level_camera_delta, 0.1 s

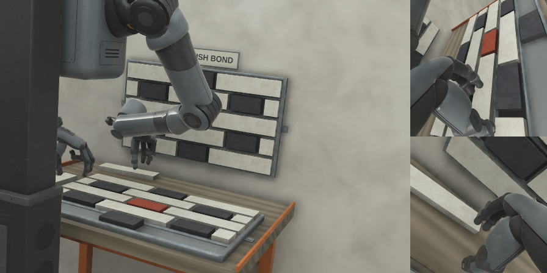R -185 422 1590, 1 100 4, 35 -4 94, 57, tips 17 9 124, 27 83 125, 6 83 125, -13 40 67. L -359 409 1363, 5 100 2, -99 5 -9, 58, tips 16 -9 124, 27 -83 125, 6 -83 125, -13 -41 66. Base. Camera 489, 2 19 98, 100 -10 0

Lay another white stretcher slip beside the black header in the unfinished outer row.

R478506532504499498499t500500500i500500500m500500500r500500500 L464506535499525502501t500500500i500500500m500500500r500500500 B500500500
